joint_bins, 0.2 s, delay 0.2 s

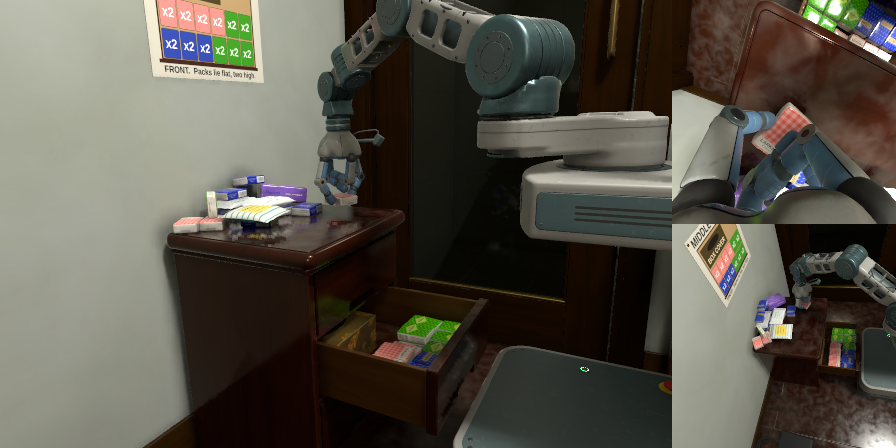R joints -40 67 57 64 0 59 -96, 635 -121 600, 0 0 -100, 36 93 0, 37, tips 0 -28 158, -23 0 97, 0 28 158, 15 0 129. Torso joints 353. Base. Camera 45 853 793, 52 -83 -23, -85 -52 -4

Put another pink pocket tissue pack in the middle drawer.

126 131 124 131 128 129 127 53 128 128 128 128 128 128 128 128 128 128 128 128 128 128 128 128
